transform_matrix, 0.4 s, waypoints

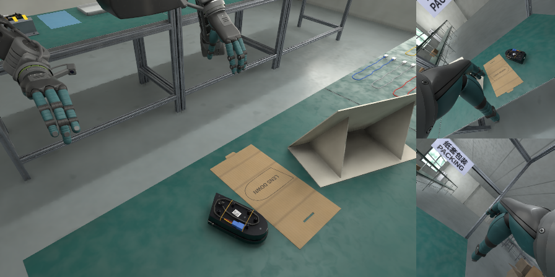R 559 -506 1142, 69 -12 -71, 72 3 69, 96, tips 15 -12 123, 21 106 124, 4 106 125, -13 107 122. L 459 -22 1101, 0 0 -100, -100 0 0, 96, tips 15 12 123, 21 -106 124, 4 -106 125, -13 -107 122. Base. Camera 1043 -571 1492, -57 49 -66, 64 77 1
right matrix: 0.063 0.720 0.692 0.559 0.992 0.030 -0.121 -0.506 -0.107 0.694 -0.712 1.142; gripper: 0.096; thumb: 0.015 -0.012 0.123; index: 0.021 0.106 0.124; middle: 0.004 0.106 0.125; ring: -0.013 0.107 0.122
left matrix: 0.001 -1.000 0.000 0.459 -1.000 -0.001 0.001 -0.022 -0.001 0.000 -1.000 1.101; gripper: 0.096; thumb: 0.015 0.012 0.123; index: 0.021 -0.106 0.124; middle: 0.004 -0.106 0.125; ring: -0.013 -0.107 0.122
base: 0.000 0.000 0.000

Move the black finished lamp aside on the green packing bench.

right matrix: 0.386 0.544 0.745 0.647 0.917 -0.140 -0.373 -0.514 -0.098 0.828 -0.553 1.150
left matrix: 0.001 -1.000 0.000 0.459 -1.000 -0.001 0.001 -0.022 -0.001 0.000 -1.000 1.102
